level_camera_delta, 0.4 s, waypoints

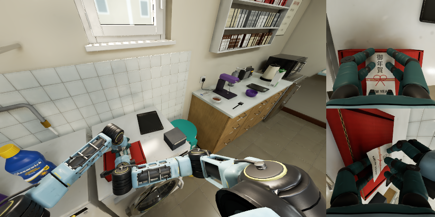R -213 571 307, -32 64 70, -26 -77 58, 23, tips 19 -24 129, 19 15 128, -19 15 128, -19 -21 128. L -247 580 381, -14 94 31, 91 0 41, 24, tips 18 20 131, 19 -20 131, -19 -20 131, -19 20 131. Base. Camera 674, 0 60 80, 100 0 0

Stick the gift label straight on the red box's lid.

R505495488500500500486t500508500i500494500m500494500r500505501 L498504501500500500501t500500500i500500500m500499501r500503501 B500500500
